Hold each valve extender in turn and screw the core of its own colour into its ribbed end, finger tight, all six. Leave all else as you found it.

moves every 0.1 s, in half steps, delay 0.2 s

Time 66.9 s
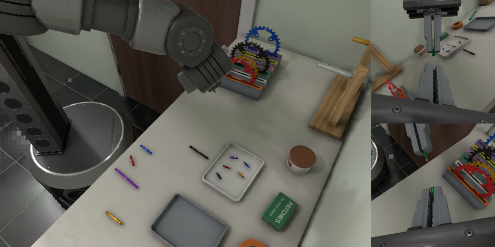C551 R511618388502570572584460537005e447540340 L505616402548518414428563472003e431606510

R495500509
hold
hold
R500500500
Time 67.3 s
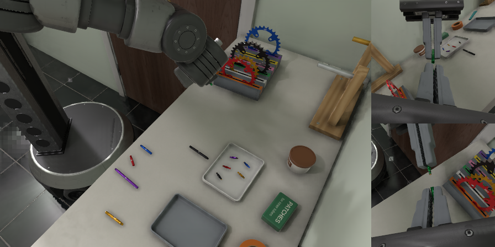C551 R509618393502568573583458538005e446538340 L504616401548518414428563473003e431605510

hold
R498500502
R497500506
R497500508
R497498510
R495498511
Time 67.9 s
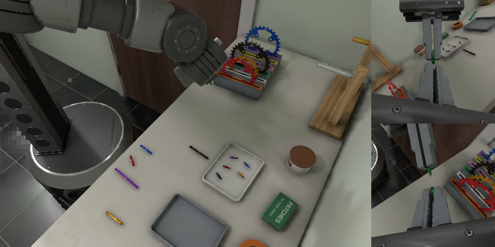C551 R509618394501569573583458538005e446538340 L505616402548518414428563472003e431605510

R495498509
R495498509
R497498508
R497498508
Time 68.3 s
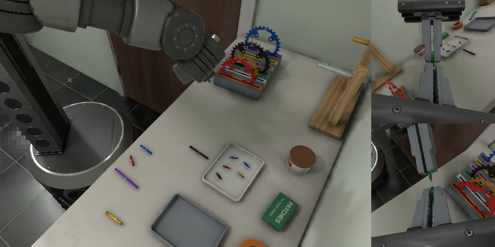C551 R508618396502569573583458538005e446538339 L505616402548518414428563472003e431605510

R497498506
R495498507
R495498507
R497498506
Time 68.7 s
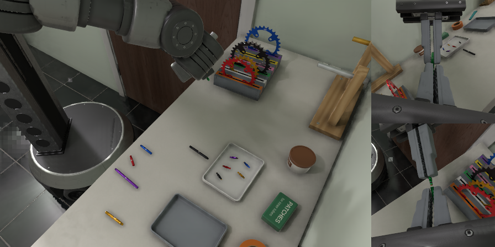C551 R507617397502569573583458538005e446538339 L505616402548518414428563472003e431605510

R497498506
hold
R499500504
R499500504
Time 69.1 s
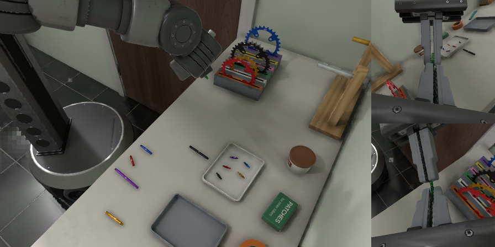C551 R507617398502569573583458538005e445538339 L505616402548518414428563472003e431605510

R497500505
R497500505
R497500505
hold
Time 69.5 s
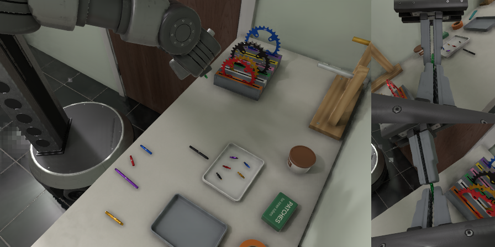C551 R507617399502569573583458538005e445538339 L505616402548518414428563473003e431605510

R500500500 L500500500
hold
hold
hold
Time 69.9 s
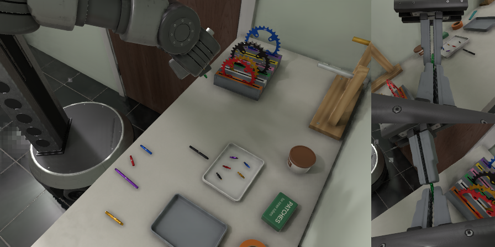C551 R506617399502569573583458538005e445538338 L504616402548517414428563472003e431605510

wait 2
L498500500524508456500e505496505
L498502498547518415500
L498504500558522395500
L498506500558522393500
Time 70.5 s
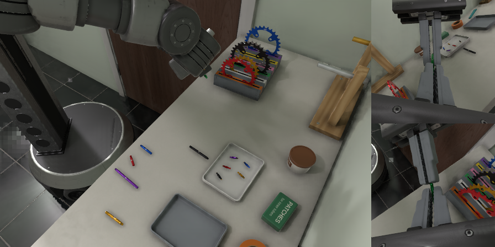C551 R506617399501569573583458538005e445538339 L504616402548518414441579483003e432604511

L500506502558522393500e542464525
L500504502558522393500
L500504502560522393500
L502504502558522393500e537452507
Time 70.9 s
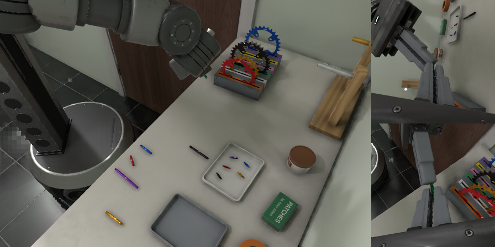C551 R507617399502569573583458538005e445538339 L504617402548517414513595527003e440597516

L502502502558522393500
L504502501558522393500e534446497
L504502501558520393500
L504500501558520393500e527446488
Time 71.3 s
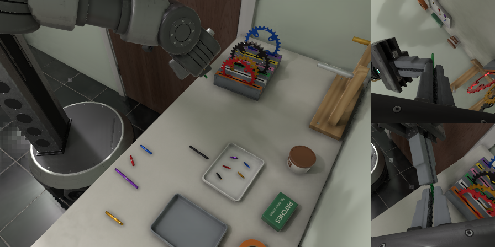C551 R506617399502569573583458538005e445538338 L505618402548517414577540551003e447587517

L504498501558520393500
L504496501558522393500
L504496501560522393500e512464486
L504496501560522391500e507480491
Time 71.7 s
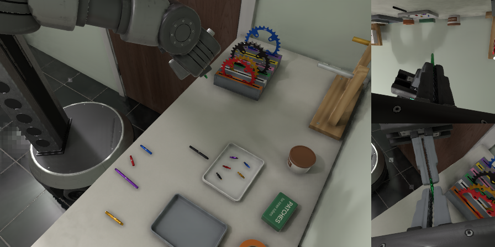C551 R506617399502569573583458538005e445538338 L506618403548517414582455537003e452577514

L502496500558522391500e502494498
L500496500558520393500e502496500
L500494500558520391500e502496500
L500494498558522391500e500498500
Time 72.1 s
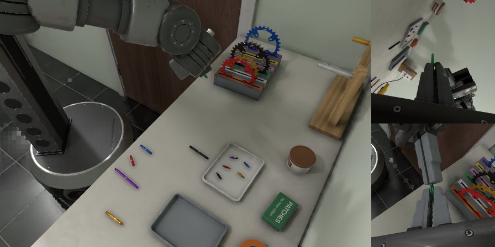C551 R506617399502569573583458538005e445538338 L506617403547517414526404495003e453574514

L498494498558522391500e500500500
L498494498558522391500e500500502
L496496499558522391500e502498498
L495498497558522391500e500498500
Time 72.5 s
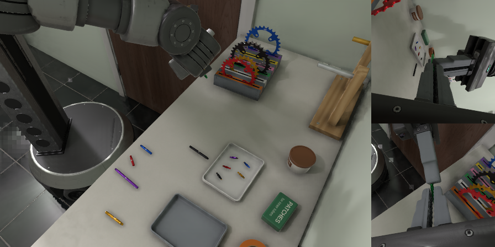C551 R506617399502569573583458538005e445538338 L506616402548518414459418460003e454573514

L495498497558522391500e500498498
L495500497558522391500e499500496
L496500499558522391500e500500498
L496502499555520400510e498506502
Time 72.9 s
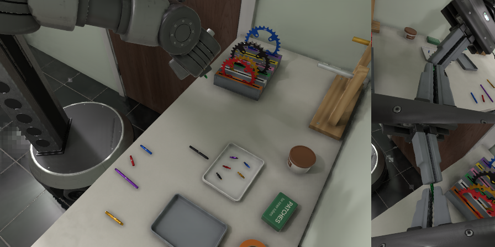C551 R506617399501569573583458538005e445538338 L505616402548518414414491450003e454573513

L498500498537514434500
L498500500515506474500
hold
hold
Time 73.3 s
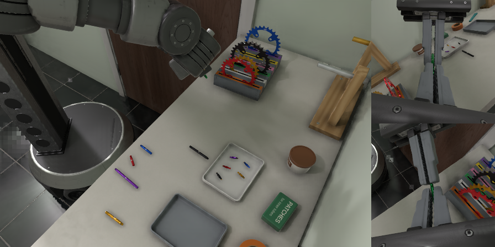C551 R506617399502569573583458538005e445538338 L505616401548518414427563473013e454572513

hold
L502502502
L505506503495498507500
L503506504476490544500
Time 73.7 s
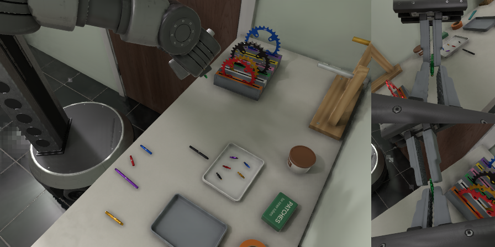C551 R506617399502569573583458538005e445538338 L505616402548518414428563473013e454573513

L500502502455484583500
L500500500445480602500
L500500502442478607500
L500498502440478609500
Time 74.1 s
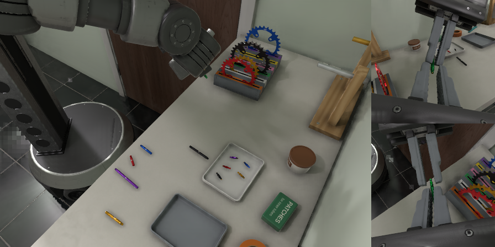C551 R506617399502569573583458538005e445538338 L505617402548518414412513454013e451581516

L500498500440478609500
L500500500442480607500
L498500500442480607500
L500500502442478607500
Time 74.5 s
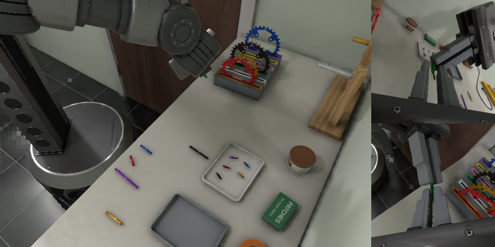C551 R506617399502569573583458538005e445538338 L505617402548517414443431455013e445592517

L500498500442478607500
L500500500442478607500
L500500500442478607500
L500500500444478605500
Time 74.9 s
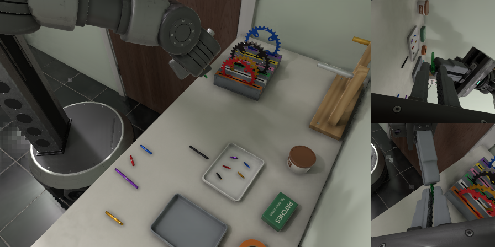C551 R506617399502569573583458538005e445538338 L505617402548517414507401485013e439599515

L500498500442480605500e471520478
L498500500442480607500e486508490
L500500500442480607500e498500498
L500498502442478607500e500500500
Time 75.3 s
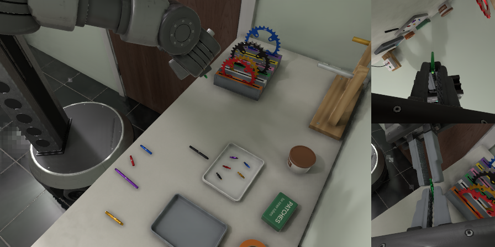C551 R506617399502569573583458538005e445538338 L505617402548517414578446533013e430606510

L500498502442478609500e500498502
L500500500442478609500e500498502
L500500500440478607500e502498500
L500500500442478607500e500502500
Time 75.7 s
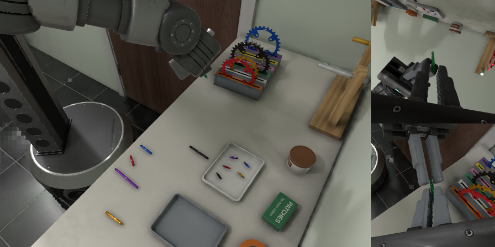C551 R506617399502569573583458538005e445538338 L505617402548517414584520551013e430606510

L500500500440478609500e500500500
L498498500440480609500e502498502
L498498500442480607500e502498502
L500500502442478607500e500500500
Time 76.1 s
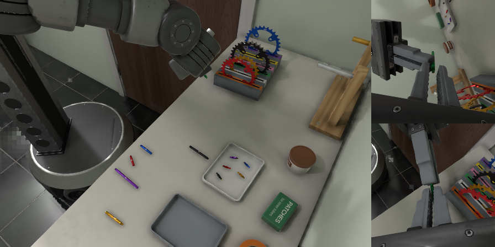C551 R506617399502569573583458538005e445538338 L505617402548518414522592532013e431605510

L500500500440478609500e500500498
L500500500440478609500e500500500
L500500500445480602487e502500502
L500500500464486563500e502498502
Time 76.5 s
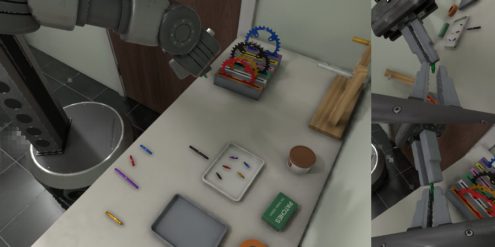C551 R506617399502569573583458538005e445538338 L505617402548518414447584488013e431605509

L500500502485494524500
hold
hold
hold
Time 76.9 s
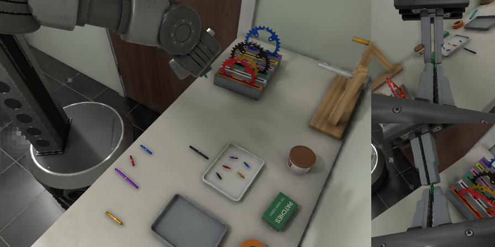C551 R507617399502569573583458538005e445538339 L505617402548517414428563472003e431605510

L500500500525508458500e505498503
L500498500547518415500
L500498500558522393500
L500498502558522391500
L500500500560522391500e542460525
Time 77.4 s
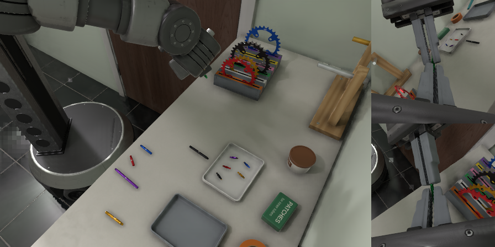C551 R506617399502569573583458538005e445538338 L505617402548518414448585489003e433604511

L500500500558520393500
L500498500558522393500e540452515
L498500500558522395500
L500498500560520393500e537448505
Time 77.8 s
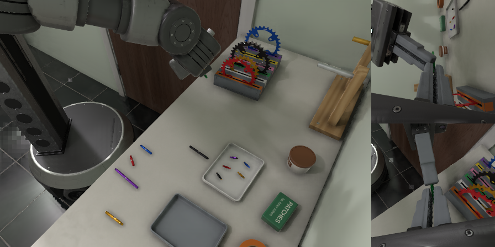C551 R507617399502569573583458538005e445538338 L505617402549517414524592532003e441597516

L500500500558520391500
L500498500558522393500
L500500500560522393500e527444488
L498500500558522393500
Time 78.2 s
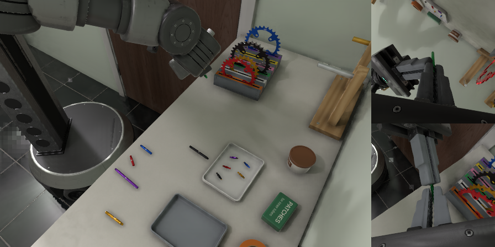C551 R506617399501569573583458538005e445538338 L505617402549517414580530552003e448587517

L498500500558522393500
L500500500558522391500e512464484
L500498500558520393500e505484493
L500498500558520393500e500500500
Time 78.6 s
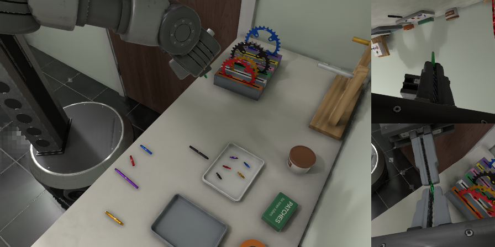C551 R506617399501569573583458538005e445538338 L505617402548517414572436527003e453575513

L498498500558520393500e498502502
L498500500558522391500e500500500
L498500500558522391500e500500500
L500500500558522393500e500498500
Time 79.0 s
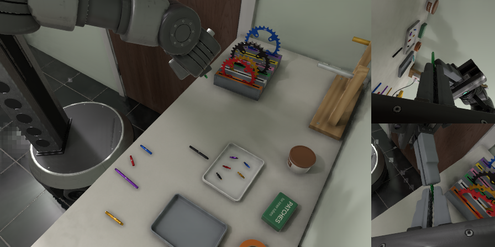C551 R506617399502568573583458538005e445538338 L505617402548517414516402489003e453574513

L500498500558522393500e500498500
L498500500560522391500e500502502
L498500500558522391500e500500502
L500500500558522391500e500498500
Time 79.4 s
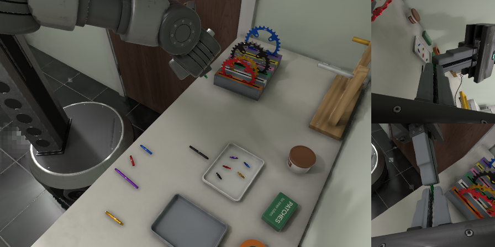C551 R506617399501569573583458538005e445538338 L505617402548518414435441452003e453574513

L500500500558522391500e500498498
L500500500558522391500e498500500
L500500502555520400510e500502502
L500500502536512437500
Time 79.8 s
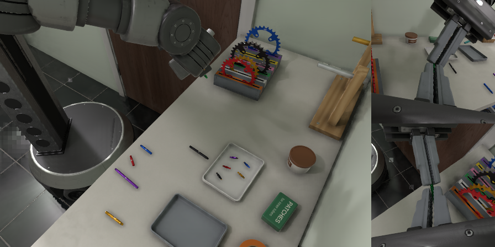C551 R506617399501569573583458538005e445538338 L505617402548518414412514454003e453574513

L500500502515506474500
hold
L498500500
hold
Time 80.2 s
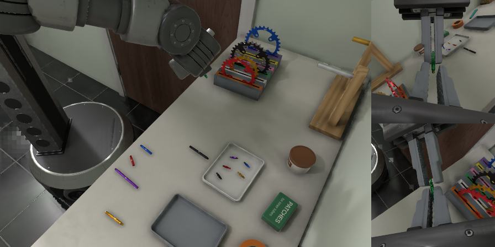C551 R506617399502569573583458538005e445538338 L505617402548518414428564473013e454573513

hold
hold
L500500500476490544500
L500500500453482587500
L500500500442478607500
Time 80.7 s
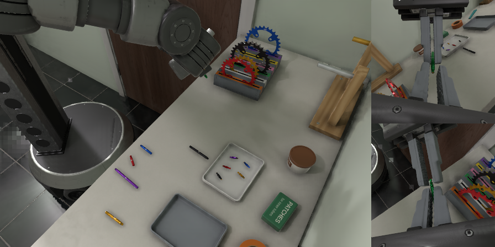C551 R506617399502569573583458538005e445538338 L505617402548518414422553467013e453575514

L500498502440478609500
L498498502442478607500
L500498500442480607500
L500500500442480607500
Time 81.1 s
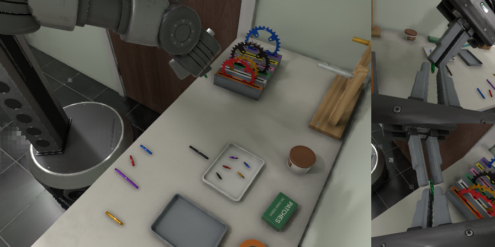C551 R506617399502569573583458538005e445538338 L505617402548518414416479449013e450584517

L500500500442478607500
L500498500442478607500
L500498500442478607500
L500500502442478607500
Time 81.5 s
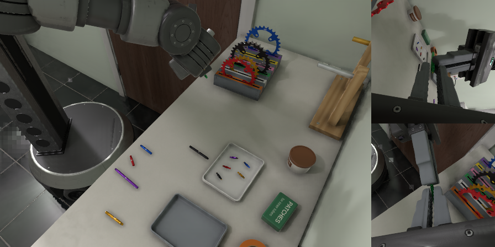C551 R506617399502569573583458538005e445538338 L505617402548517414468412465013e443594517

L498500500442478607500
L500500500442478607500
L500500500442478607500e470520476
L500500500442478607500e486508490
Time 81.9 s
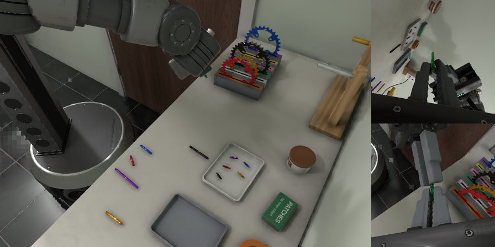C551 R506617399502569573583458538005e445538338 L505617402548517414544410507013e434603513

L500500500440478609500e498500498
L500500502440480607500e502498502
L500498502440480607500e502498502
L500498500442478607500e500500500
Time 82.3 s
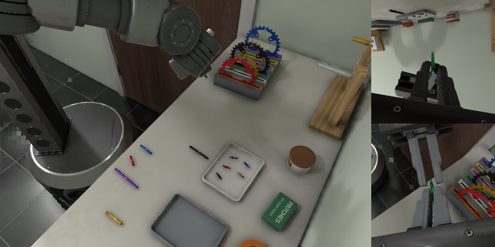C551 R506617399502569573583458538005e445538338 L505617402548517414587487547013e431605510

L498498498442478609500e500500498
L498500500440478609500e502500500
L500500502440478609500e500500500
L500500502440480609500e502498500
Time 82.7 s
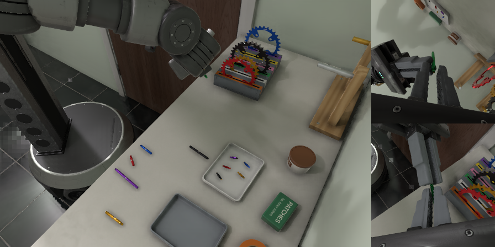C551 R506617399502569573583458538005e445538338 L505617402549517414564559549013e431605509

L500500500440480609500e502498500
L500500500442478607500e502498502
L500500500442478607500e500500500
L500498500442478607500e498500498
